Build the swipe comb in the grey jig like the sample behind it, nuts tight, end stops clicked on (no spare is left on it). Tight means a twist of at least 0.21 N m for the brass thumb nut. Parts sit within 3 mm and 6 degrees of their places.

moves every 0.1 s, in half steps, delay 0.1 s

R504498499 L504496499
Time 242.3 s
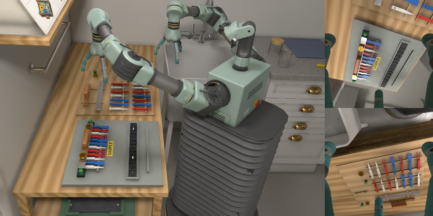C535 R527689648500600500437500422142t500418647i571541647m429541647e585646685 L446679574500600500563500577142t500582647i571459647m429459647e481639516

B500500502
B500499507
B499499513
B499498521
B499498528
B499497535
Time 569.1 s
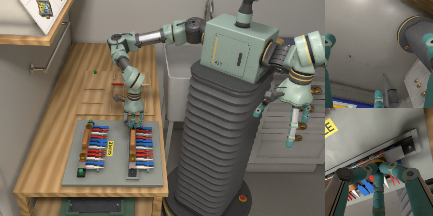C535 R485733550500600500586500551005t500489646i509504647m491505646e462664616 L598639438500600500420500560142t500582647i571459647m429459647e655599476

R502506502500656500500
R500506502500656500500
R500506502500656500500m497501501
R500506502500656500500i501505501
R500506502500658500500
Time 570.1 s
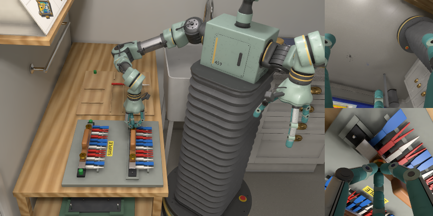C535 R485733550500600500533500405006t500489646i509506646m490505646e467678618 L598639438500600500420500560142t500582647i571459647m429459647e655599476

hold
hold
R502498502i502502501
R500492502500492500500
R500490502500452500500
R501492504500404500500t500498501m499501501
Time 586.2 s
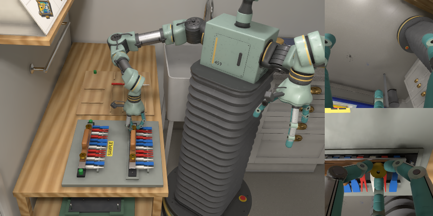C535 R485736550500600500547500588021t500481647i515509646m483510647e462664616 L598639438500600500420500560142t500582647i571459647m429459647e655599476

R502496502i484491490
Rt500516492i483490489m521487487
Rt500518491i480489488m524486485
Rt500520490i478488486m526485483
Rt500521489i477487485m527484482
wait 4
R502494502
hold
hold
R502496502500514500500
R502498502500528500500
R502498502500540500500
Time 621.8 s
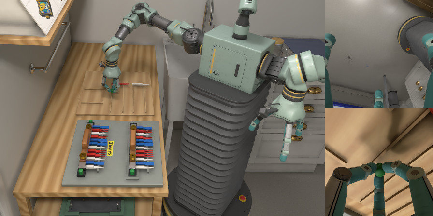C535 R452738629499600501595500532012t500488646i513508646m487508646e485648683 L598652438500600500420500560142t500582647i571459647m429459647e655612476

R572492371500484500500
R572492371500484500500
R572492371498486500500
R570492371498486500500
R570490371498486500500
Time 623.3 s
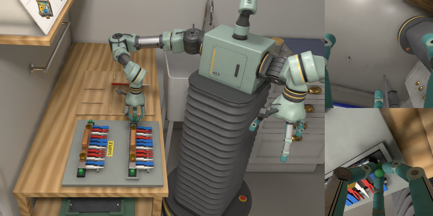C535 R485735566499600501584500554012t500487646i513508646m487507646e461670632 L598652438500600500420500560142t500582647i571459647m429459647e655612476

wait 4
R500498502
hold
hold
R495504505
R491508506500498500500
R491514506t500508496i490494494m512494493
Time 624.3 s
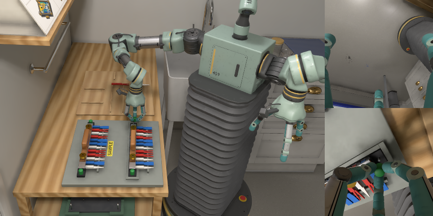C535 R485735566499600501584500554012t500487646i513508646m487507646e461670631 L598652438500600500420500560142t500582647i571459647m429459647e655612476

R495516505
R498514502
R498510502
R500508502
R500508502
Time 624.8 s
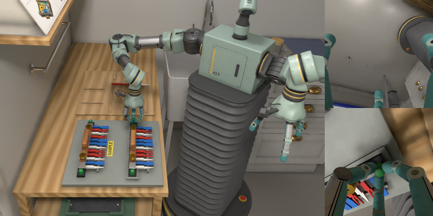C535 R484738567499600501584500555012t500487646i513507646m488507646e462671632 L598652438500600500420500560142t500582647i571459647m429459647e655612476

hold
R502504502
R502502502
hold
hold
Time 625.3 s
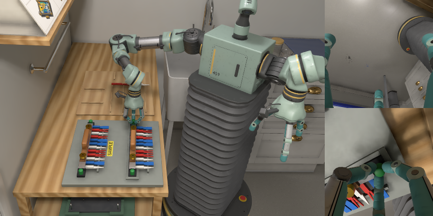C535 R484740567499600501584500555012t500487646i513507646m487507646e462672632 L598652438500600500420500560142t500582647i571459647m429459647e655612476

hold
R500502502t499510495i488493493m513492492
R500506502t499513494i485491491m517490490
R500510502t499513493i484491490
R502512502
R502512502m517490489
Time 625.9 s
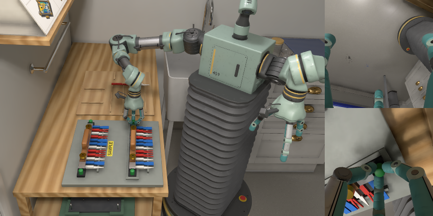C535 R484741567499600501584500555012t500487646i513507645m488507646e462672632 L598652438500600500420500560142t500582647i571459647m429459647e655612476

R500514502t499514493i482490489m518488489
R500518502t499516492i480489487m520487487
R500522502t499517490i478488485m521486485
R500524502t499518490i477488485m522485484
R500526502t500519489m523486484
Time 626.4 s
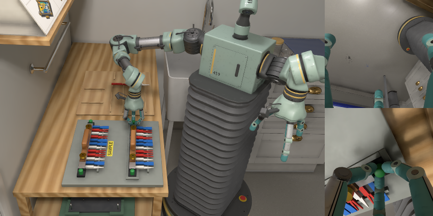C535 R484742567499600500584500555011t500488646i513507645m488508645e462673633 L599652438500600500420500560142t500582647i571459647m429459647e655612476

R500526502
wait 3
R503516504
R503508504
R503500504
R503494504
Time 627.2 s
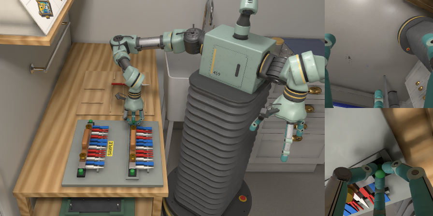C535 R484742567499600500584501554011t500489645i513507645m488509645e462673632 L599652438500600500420500560142t500582647i571459647m429459647e655612476

R502492502
R502490502
hold
Rt500513493i484491490m517489489
Rt500515492i482490489m519488488
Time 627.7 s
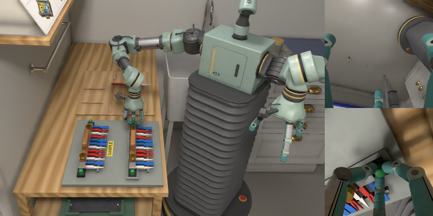C535 R484742567499600501584500555011t500488645i513507645m488508645e462673632 L598652438500600500420500560142t500582647i571459647m429459647e655612476

Rt500517491i480489487m521486486
Rt500519489i478487485m524485484
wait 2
R500498502
R500500502t500514492i483491489m518489488
Rt500505498i494497497m507496497
Rt500499500i501500500m499500500
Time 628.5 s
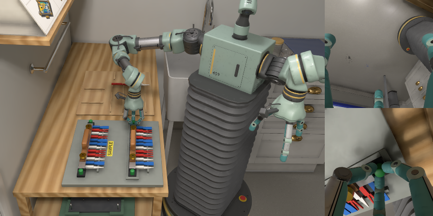C535 R484741567499600501584500555011t500488646i513507645m488508646e462673632 L598652438500600500420500560142t500582647i571459647m429459647e655612476

R502498502t500498500i502501500m498501500
Rt500497500i503501500m498501500
Rt500496500i503502500m497502500
Ri502501500m497502500
Rt500497500i499500500
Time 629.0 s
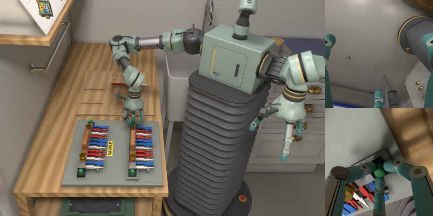C535 R484741567499600501584500555019t500484646i517509646m485510646e462673632 L598652438500600500420500560142t500582647i571459647m429459647e655612476

Ri499500500
Rt500498500
hold
R502492502
R502484502
R502474500
R500464500
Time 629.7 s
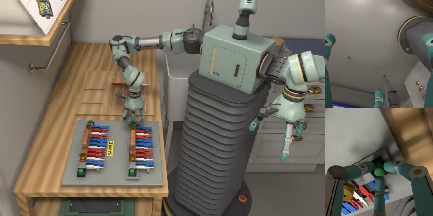C535 R484741567499600501584500555022t500481646i516509646m483511646e462673632 L598652438500600500420500560142t500582647i571459647m429459647e655612476

R500460502t500499500m500499500
R500462502i501501500m499499500
R500472502t500498501i502501501
Ri502501501
hold
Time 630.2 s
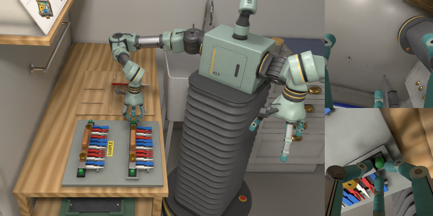C535 R484735567499600501584500555024t500480646i517510646m483510646e461670633 L598652438500600500420500560142t500582647i571459647m429459647e655612476

R502496502i501501500
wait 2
R502478502t500492500i507504500m492504500
R502456502t500483500i514508500m485508500
R507426503t500477499i520512500m479512500
R515404504t500476499i522513500m478513500
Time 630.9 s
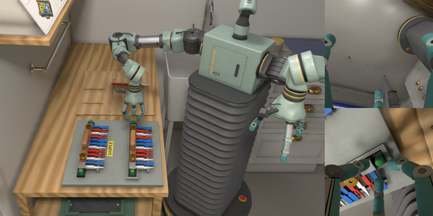C535 R484732567499600501584500555041t500471647i524514646m476514646e461669633 L598652438500600500420500560142t500582647i571459647m429459647e655612476

R529388503t500484500m485509500
R543380503
R551384504
R551394504
R543414505
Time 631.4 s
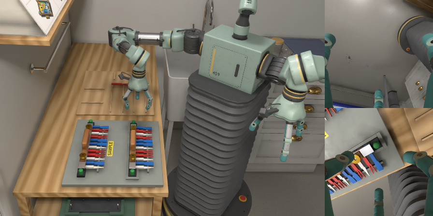C535 R489713567499600501584500555089t500447647i545526646m455526647e460661630 L598652438500600500420500560142t500582647i571459647m429459647e655612476

R533434505
R521458505
hold
hold
hold
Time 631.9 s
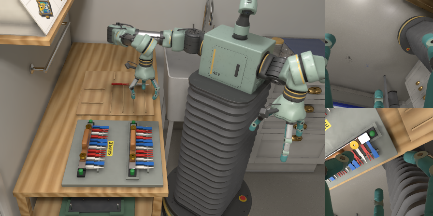C535 R495700567499600501584500555090t500447647i546527646m454526647e459655626 L598652438500600500420500560142t500582647i571459647m429459647e655612476

hold
hold
hold
hold
hold
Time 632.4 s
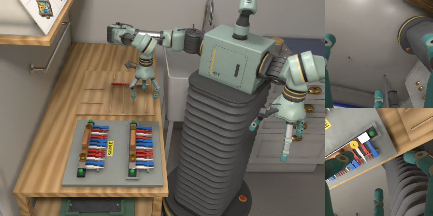C535 R495700567499600501584500555090t500447647i546527646m454526647e459655625 L598652438500600500420500560142t500582647i571459647m429459647e655612476

hold
hold
hold
hold
hold
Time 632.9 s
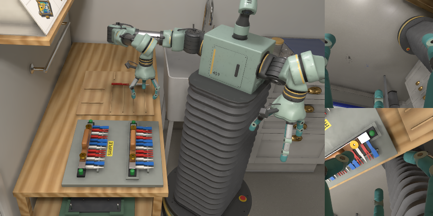C535 R495700567499600501584500555090t500447647i546527646m454526647e459655625 L598652438500600500420500560142t500582647i571459647m429459647e655612476

done
